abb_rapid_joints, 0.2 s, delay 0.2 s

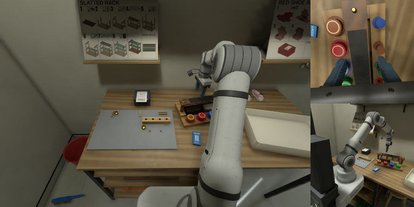R joints 12 38 80 0 61 -113, 669 -128 192, 0 0 -100, 98 19 0, 61. Torso joints 498. Base. Head 0 44. Camera 5 150 733, 72 0 -69, 0 -100 0
MoveAbsJ [11.9,38.5,79.9,-0.1,61.5,-112.7], vmax, fine, tool0;
g_MoveTo 61.3;
Set_torso [497.5];
Set_base [0.0,0.0,0.0];
Set_head [0.0,44.0];

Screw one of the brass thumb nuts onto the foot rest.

MoveAbsJ [2.0,36.7,84.7,-0.2,58.4,-101.5], vmax, fine, tool0;
g_MoveTo 42.3;
